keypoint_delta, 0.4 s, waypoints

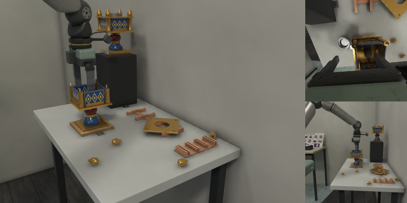R -218 228 820, 0 100 0, 55 0 -83, 110. Base. Camera 357, 0 32 95, 100 -1 0

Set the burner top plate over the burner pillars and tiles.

R500485500501500500501500501 B500500500
